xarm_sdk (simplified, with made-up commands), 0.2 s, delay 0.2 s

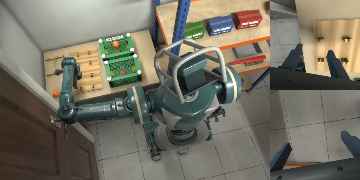R 56 -375 435, -29 -25 -92, -7 97 -24, 110. L 368 533 922, -9 10 -99, 94 -31 -11, 55. Base. Camera -309 253 2205, 39 -4 -92, -22 -97 -5
right.set_servo_cartesian([55.7, -375.4, 434.8, -165.4, -17.5, 179.5])
right.set_gripper_position(850)
left.set_servo_cartesian([367.9, 532.7, 921.9, -173.4, -3.7, 71.5])
left.set_gripper_position(422)
base.move(0.0, 0.0, 0.0)

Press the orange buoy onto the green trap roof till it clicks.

right.set_servo_cartesian([55.8, -375.4, 434.8, -165.4, -17.5, 179.5])
left.set_servo_cartesian([376.9, 628.7, 903.2, -175.1, -10.5, 104.5])
base.move(-0.1, -0.2, 0.0)
